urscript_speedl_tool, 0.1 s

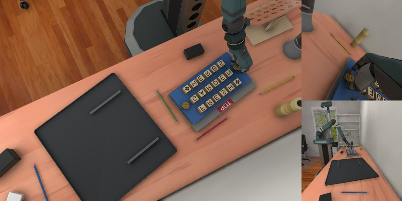R 368 1047 413, 1 100 1, 54 0 -84, 13, tips 8 27 124, 16 65 125, 6 44 68. Base. Camera 1849, 0 97 24, 100 0 0

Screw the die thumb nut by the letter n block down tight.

speedl(in_tool([-0.006, -0.004, 0.001, -0.03, 0.55, 0.69]), a=5)
rq_move(255)
set_thumb([0.000, 0.000, 0.000])
set_index([0.000, 0.000, 0.000])
set_middle([0.000, 0.000, 0.000])
set_base([0.000, 0.000, 0.00])
